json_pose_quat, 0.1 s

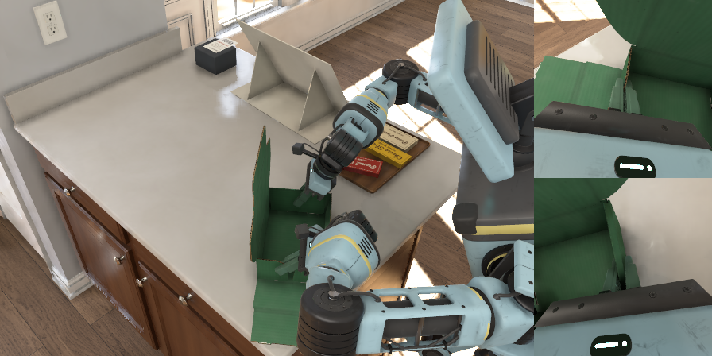R 534 -74 46, 46 11 -88, 23 -97 -1, 10. L 503 160 51, 71 16 -68, 22 -97 0, 2. Base. Camera 283 851 969, 26 -70 -66, -94 -34 0
{"right": {"position": [0.534, -0.074, 0.046], "rotation": [0.031, -0.963, -0.109, -0.244], "gripper": 0.010}, "left": {"position": [0.503, 0.160, 0.051], "rotation": [0.045, -0.911, -0.104, -0.397], "gripper": 0.002}, "base": [0.000, 0.000, 0.000]}

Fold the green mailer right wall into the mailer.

{"right": {"position": [0.534, -0.073, 0.037], "rotation": [0.030, -0.964, -0.110, -0.240], "gripper": 0.008}, "left": {"position": [0.503, 0.158, 0.044], "rotation": [0.042, -0.914, -0.099, -0.392], "gripper": 0.000}, "base": [0.000, 0.000, 0.001]}
